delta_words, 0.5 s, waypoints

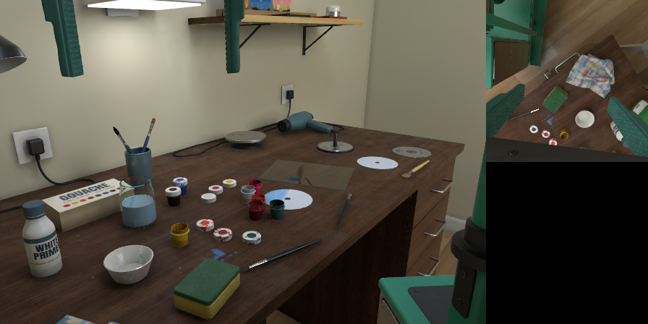R -79 18 337, 0 100 0, -100 0 -5, 128. Camera 377, -1 32 95, 100 2 0

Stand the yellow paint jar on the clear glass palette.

R left 15 down 74 away 92 ccw 14 close 34
